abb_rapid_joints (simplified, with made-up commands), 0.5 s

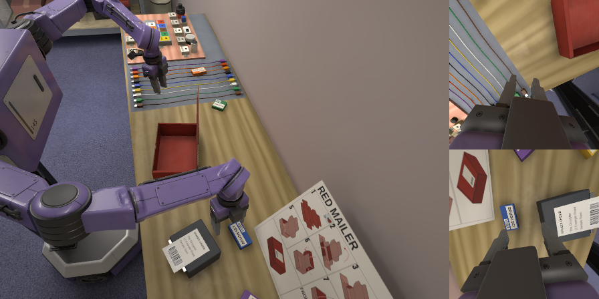R joints 98 35 69 56 -56 -96 119, 656 -348 121, 5 -16 -99, -94 -34 1, 71. L joints 108 63 72 118 -59 -97 48, 461 242 152, 9 -1 -100, -57 -82 -4, 34. Torso joints 788. Base. Camera 539 -612 832, 16 60 -79, 98 -15 9
T_ROB_R: MoveAbsJ [97.6,35.1,69.1,55.8,-56.3,-96.2,119.1], v10, fine, tool0;
T_ROB_R: g_MoveTo 70.6;
T_ROB_L: MoveAbsJ [107.7,63.5,71.6,118.3,-58.5,-97.0,48.5], v10, fine, tool0;
T_ROB_L: g_MoveTo 33.6;
Set_torso [788.0];
Set_base [0.0,0.0,0.0];

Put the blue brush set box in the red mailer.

T_ROB_R: MoveAbsJ [96.7,33.6,69.4,53.1,-56.0,-96.3,117.9], v60, fine, tool0;
T_ROB_L: MoveAbsJ [107.3,62.7,71.5,117.0,-58.4,-96.8,47.9], v50, fine, tool0;
Set_base [29.3,0.0,0.0];
